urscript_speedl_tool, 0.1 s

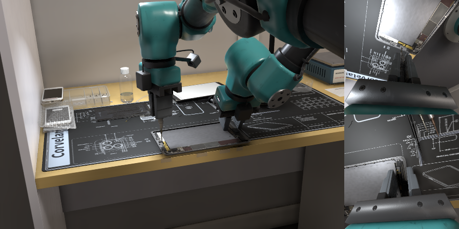R 128 371 890, -13 88 46, 96 0 27, 24. L -35 310 814, 0 100 0, 50 0 -87, 10. Camera 393, -1 37 93, 100 4 0

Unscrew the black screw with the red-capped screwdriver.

speedl(in_tool([0.000, 0.000, 0.000, 0.00, 0.00, 0.00]), a=5) # right
rq_move(254) # right
speedl(in_tool([0.000, 0.000, 0.000, -0.01, 0.00, 1.93]), a=5) # left
rq_move(255) # left
